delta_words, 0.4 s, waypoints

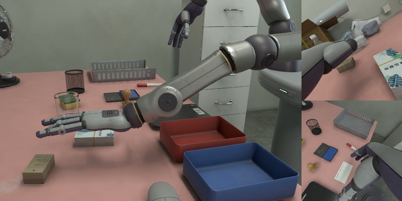R 113 118 1088, -23 88 -41, -33 33 89, 106, tips 16 -12 136, 28 115 137, 6 116 138, -18 116 134. L -172 342 601, -50 87 0, 85 48 21, 42, tips 60 -100 74, 33 -159 105, 5 -158 123, -22 -162 104. Camera 373, 0 33 94, 100 -1 0

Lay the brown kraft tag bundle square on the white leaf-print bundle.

R right 0 L left 1 down 38 away 11 tipaway 3 ccw 5 tipright 3 close 1t503499501i500501500r500500500
